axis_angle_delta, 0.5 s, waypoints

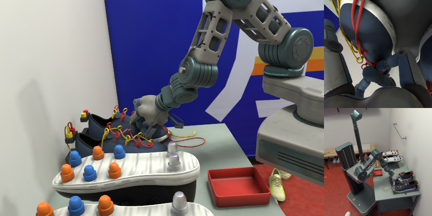R 562 264 84, 78 16 -60, 1 96 27, 84, tips 0 -126 136, 8 0 130, 0 -24 99, -8 0 130. Base. Camera -122 708 433, 72 -60 -34, -66 -75 -7

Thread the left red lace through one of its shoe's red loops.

position: -1.0 0.8 0.1; rotation: -0.27 -0.31 0.91 14.5; gripper: 8.4; index: -0.6 0.0 -0.5; middle: 0.0 0.0 0.0; ring: 0.7 0.0 -0.6
base: 0.0 0.0 0.0
